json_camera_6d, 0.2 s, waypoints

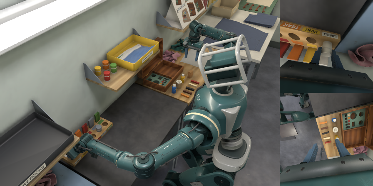R 322 -223 1622, 0 76 65, -85 -34 40, 58. L -349 310 1332, -49 43 76, -52 55 -65, 32. Base. Camera 1958, 0 -76 -65
{"right": {"position": [0.322, -0.223, 1.622], "rotation": [-0.527, 0.552, -0.646, -0.850, -0.344, 0.399], "gripper": 0.058}, "left": {"position": [-0.349, 0.310, 1.332], "rotation": [0.694, 0.719, 0.044, -0.524, 0.546, -0.654], "gripper": 0.032}, "base": [0.000, 0.000, 0.000]}

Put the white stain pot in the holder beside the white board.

{"right": {"position": [0.322, -0.223, 1.622], "rotation": [-0.527, 0.552, -0.646, -0.850, -0.344, 0.399], "gripper": 0.058}, "left": {"position": [-0.349, 0.314, 1.335], "rotation": [0.694, 0.719, 0.044, -0.524, 0.546, -0.654], "gripper": 0.022}, "base": [0.000, 0.000, 0.000]}
